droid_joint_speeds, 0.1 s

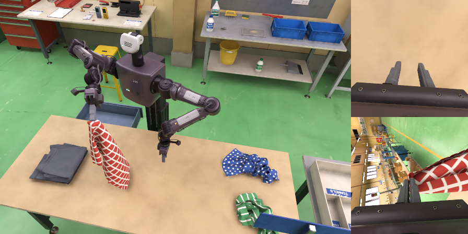R joints 138 7 -100 77 -42 2 50, 595 183 1464, 73 58 -37, -29 -24 -93, 2. L joints 77 96 -110 137 -58 -33 54, 286 339 900, 19 8 -98, 92 34 21, 36. Torso joints 794. Base. Camera 1018 860 2217, -60 -36 -72, -53 85 1

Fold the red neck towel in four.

[-0.03, -0.03, 0.00, -0.06, 0.03, 0.10, -0.07, 1.00, 0.00, 0.01, 0.00, 0.01, 0.00, -0.01, 0.00, 0.67, 0.000, 0.000, 0.000, 0.00]
